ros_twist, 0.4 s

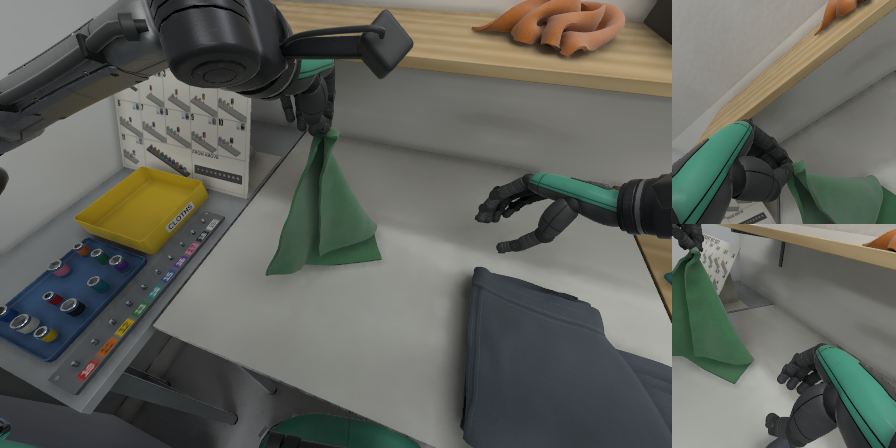R 424 -183 969, -6 47 -88, 93 34 12, 39, tips 15 20 124, 21 74 126, 4 74 125, -12 74 122, -27 76 109. L 466 82 1094, 28 -2 -96, -95 11 -28, 0, tips 19 -51 120, 19 -61 127, 5 -44 121, -13 -49 121, -27 -51 109. Base. Head 8 42. Camera 138 12 1287, 64 10 -76, 14 -99 -2

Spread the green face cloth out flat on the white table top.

right_twist: {linear: {x: -0.027, y: 0.015, z: 0.010}, angular: {x: 0.20, y: 0.19, z: -0.31}}
right_gripper: {position: 0.040}
right_thumb: {thumb_x: -0.001, thumb_y: -0.004, thumb_z: 0.000}
right_index: {index_x: 0.000, index_y: 0.000, index_z: 0.000}
right_middle: {middle_x: 0.000, middle_y: 0.000, middle_z: 0.000}
right_ring: {ring_x: 0.000, ring_y: 0.000, ring_z: 0.000}
right_little: {little_x: 0.000, little_y: 0.000, little_z: 0.000}
left_twist: {linear: {x: 0.007, y: -0.040, z: 0.089}, angular: {x: -0.02, y: -0.14, z: 0.52}}
left_gripper: {position: 0.000}
left_thumb: {thumb_x: 0.000, thumb_y: -0.002, thumb_z: -0.001}
left_index: {index_x: -0.001, index_y: 0.002, index_z: 0.000}
left_middle: {middle_x: 0.000, middle_y: 0.002, middle_z: 0.001}
left_ring: {ring_x: 0.000, ring_y: 0.002, ring_z: 0.000}
left_little: {little_x: 0.000, little_y: 0.000, little_z: 0.000}
cmd_vel: {linear: {x: 0.000, y: 0.000}, angular: {z: 0.000}}
head: {pan: 0.00, tilt: 0.00}
